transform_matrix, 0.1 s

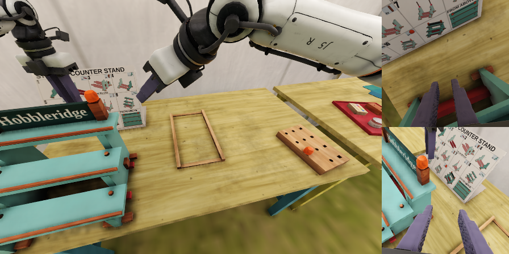R 474 128 347, 36 64 -68, 87 -49 0, 48. L 551 440 249, 0 1 -100, -4 -100 -1, 23. Base. Head 3 43. Camera 152 4 531, 72 4 -69, 5 -100 0
right matrix: 0.326 0.874 0.361 0.474 0.593 -0.487 0.642 0.128 0.737 0.004 -0.676 0.347; gripper: 0.048
left matrix: 0.999 -0.038 -0.002 0.551 -0.038 -0.999 0.009 0.440 -0.002 -0.009 -1.000 0.249; gripper: 0.023
base: 0.000 0.000 0.000
head: 0.049 0.759

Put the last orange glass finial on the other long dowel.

right matrix: 0.357 0.863 0.358 0.476 0.611 -0.505 0.610 0.075 0.707 0.001 -0.708 0.334
left matrix: 0.999 -0.038 -0.001 0.551 -0.038 -0.999 0.010 0.440 -0.002 -0.010 -1.000 0.249
head: 0.050 0.759
